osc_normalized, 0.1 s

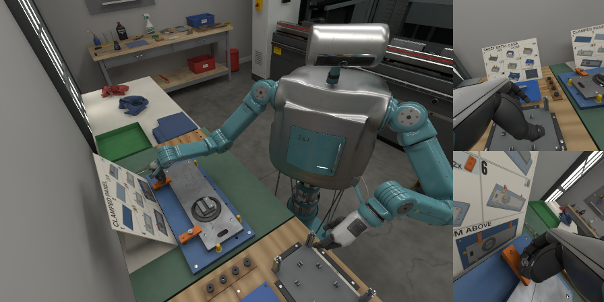R 410 -595 50, 0 1 -100, -26 -97 -1, 9, tips 13 33 124, 25 57 125, 6 55 124. L 440 114 173, -10 -49 -87, -98 19 1, 37, tips 15 -11 124, 15 -82 126, 6 -44 74. Base. Camera 868 83 828, -64 -42 -65, -50 86 -7

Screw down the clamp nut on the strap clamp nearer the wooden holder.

[0.001, 0.002, 0.000, -0.005, -0.007, -0.342, 1.00, 0.003, -0.008, 0.000, -0.002, 0.006, 0.002, 0.000, 0.000, 0.000, 0.000, 0.000, 0.000, 0.000, 0.000, 0.000, 0.22, 0.000, 0.000, 0.000, 0.000, 0.000, 0.000, 0.000, 0.000, 0.000, 0.000, 0.000, 0.000]
